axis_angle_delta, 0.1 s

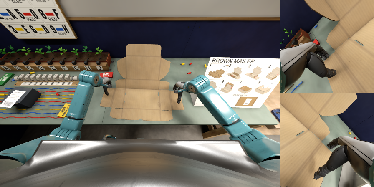R 434 -248 24, -14 0 -99, 99 -3 -14, 96, tips 15 -13 123, 21 106 124, 4 106 125. L 474 225 20, -14 0 -99, -99 3 14, 52, tips 15 -13 125, 21 -80 126, 4 -81 126. Base. Head 0 57. Camera 95 0 566, 54 0 -84, 0 -100 0

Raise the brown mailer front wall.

right position: -0.3 -0.1 0.0; rotation: -0.01 -0.01 1.00 1.0; thumb: 0.0 0.0 0.0; index: 0.0 0.0 0.0; middle: 0.0 0.0 0.1
left position: -1.1 0.0 0.0; rotation: 0.00 0.01 1.00 0.8; gripper: 5.2; thumb: -0.1 0.1 0.0; index: 0.0 0.0 0.0; middle: -0.1 -0.1 0.0
base: 0.0 0.0 0.0
